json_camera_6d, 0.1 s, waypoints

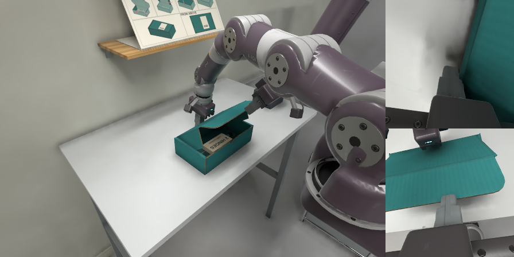R 183 -62 706, -40 41 82, 73 -40 55, 0. L 24 -12 899, -9 75 66, 68 53 -51, 0. Base. Camera 1466, -2 -82 -58
{"right": {"position": [0.183, -0.062, 0.706], "rotation": [-0.552, -0.822, 0.138, 0.731, -0.398, 0.555], "gripper": 0.000}, "left": {"position": [0.024, -0.012, 0.899], "rotation": [0.724, -0.406, 0.557, 0.684, 0.525, -0.506], "gripper": 0.000}, "base": [0.000, 0.000, 0.000]}

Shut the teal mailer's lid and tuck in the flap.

{"right": {"position": [0.182, -0.036, 0.727], "rotation": [-0.527, -0.846, 0.079, 0.728, -0.402, 0.555], "gripper": 0.001}, "left": {"position": [0.027, -0.005, 0.901], "rotation": [0.721, -0.407, 0.561, 0.688, 0.517, -0.508], "gripper": 0.004}, "base": [0.000, 0.000, 0.000]}
